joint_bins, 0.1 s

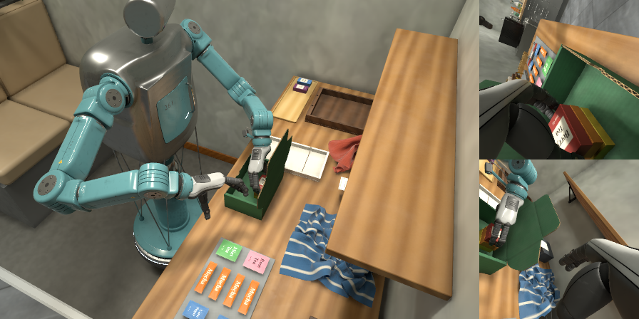R joints 33 71 -12 108 97 -55 -38, 506 -336 235, 39 12 -91, 54 77 33, 96, tips 15 -12 123, 21 106 124, 4 106 125. L joints 54 3 -53 81 47 -65 -43, 526 -84 61, 38 0 -93, 0 100 0, 68, tips 16 -4 124, 21 -86 125, 4 -87 125. Torso joints 333. Base. Camera 775 -828 965, -29 64 -71, 91 42 0

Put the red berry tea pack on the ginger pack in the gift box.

128 128 128 128 128 128 128 255 128 128 128 128 128 128 128 128 128 128 128 128 128 128 128 128 188 128 129 128 128 127 128 128 127 128 128 128 128 128
